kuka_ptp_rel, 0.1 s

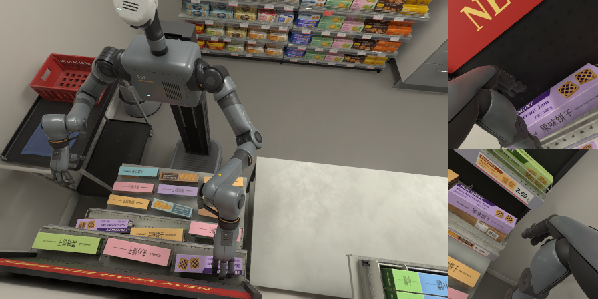R joints 1 45 0 136 34 -90 31, 492 -304 382, 1 0 -100, 100 -1 1, 96, tips 17 -13 122, 29 106 123, 6 107 125, -18 107 121. L joints 35 44 -8 96 31 -74 28, 703 355 468, 24 -2 -97, -96 -12 -24, 96, tips 17 10 123, 28 -99 126, 6 -104 125, -18 -104 121. Torso joints 775. Base. Camera 710 366 1254, -44 -7 -89, -18 98 1

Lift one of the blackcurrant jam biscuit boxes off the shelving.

R: PTP_REL {A1 1.57, A2 -0.48, A3 -1.74, A4 -0.74, A5 0.57, A6 -0.78, A7 0.96}
R: GRIP(91.6)
R: SET_thumb({thumb_x 0.0, thumb_y 6.0, thumb_z 1.0})
R: SET_index({index_x -1.0, index_y -6.0, index_z 0.0})
R: SET_middle({middle_x 0.0, middle_y -5.0, middle_z 0.0})
R: SET_ring({ring_x 1.0, ring_y -5.0, ring_z 0.0})
L: PTP_REL {A1 -0.38, A2 -0.63, A3 -0.27, A4 -0.87, A5 -0.81, A6 1.31, A7 0.49}
L: GRIP(96.0)
